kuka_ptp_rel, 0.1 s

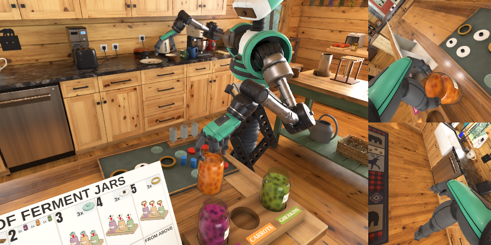R joints 93 64 -72 121 -110 89 -121, 433 -214 1272, -1 0 -100, 100 -7 -1, 96, tips 15 -12 123, 21 106 124, 4 106 125, -13 107 122, -28 104 102. L joints -24 42 63 109 58 -88 -9, 264 610 1133, 0 -1 -100, -95 -31 0, 58, tips 15 -11 125, 24 -83 125, 6 -83 125, -10 -42 57, -22 -42 51. Torso joints 419. Base. Camera 371 1212 1547, -3 -89 -46, -100 3 1

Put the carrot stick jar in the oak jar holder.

L: PTP_REL {A1 -0.68, A2 -0.47, A3 2.81, A4 -1.43, A5 -0.45, A6 -0.19, A7 -0.41}
L: GRIP(43.2)
